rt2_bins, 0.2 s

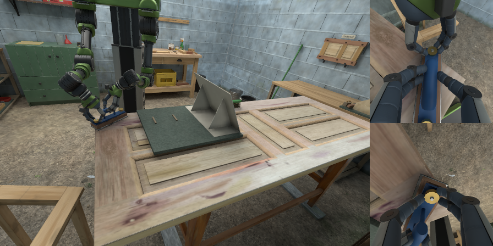R 651 31 853, -17 0 -99, -2 -100 0, 24, tips 0 -21 145, 12 19 147, -12 20 147. L 580 69 888, 55 -30 -77, -50 -87 -2, 19, tips 0 18 144, 12 -17 145, -12 -19 146. Base. Camera 1484 500 1373, -86 4 -51, -2 99 10

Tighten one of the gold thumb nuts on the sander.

0 128 128 128 128 128 72 243 128 141 123 128 122 125 128 122 125 128 128 128 128 128 128 248 128 128 128 128 128 128 128 128 128 128 128 128
